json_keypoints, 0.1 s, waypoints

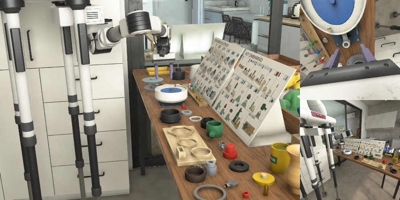R 541 -80 102, 1 0 -100, -95 31 -1, 62. Base. Camera -273 -1662 527, 40 87 -29, 90 -43 -3
{"arm": {"points": [540.3, -80.1, 221.9, 579.7, -93.1, 102.1, 502.2, -67.8, 101.7]}, "base": [0.0, 0.0, 0.000]}

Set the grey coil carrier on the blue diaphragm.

{"arm": {"points": [561.7, 15.0, 197.3, 614.3, -2.0, 77.4, 509.4, 31.8, 77.2]}, "base": [0.3, 0.1, 0.000]}
